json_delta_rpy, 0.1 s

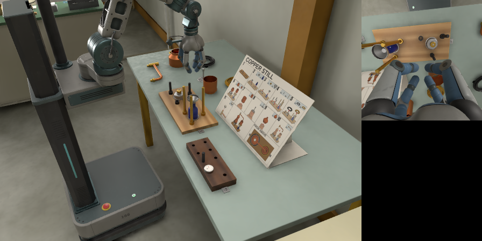R 456 -160 915, 1 0 -100, 84 55 1, 27, tips 0 -23 158, 23 0 157, 0 22 157, -22 0 158. Base. Camera -124 -1236 1534, 34 72 -60, 89 -46 -4

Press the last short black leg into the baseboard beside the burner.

{"arm": {"position": {"x": -4.7, "y": -23.8, "z": 2.0}}}
